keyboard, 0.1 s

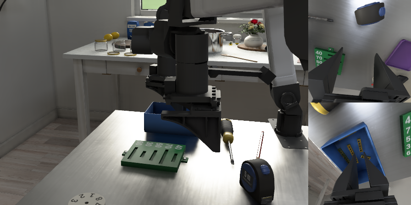R 74 316 887, -1 100 -4, -45 -4 -89, 19. L 115 271 604, 4 100 -2, -16 -1 -99, 75. Camera 375, 0 32 95, 100 0 0

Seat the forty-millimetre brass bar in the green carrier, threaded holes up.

R> a2 f11 i1
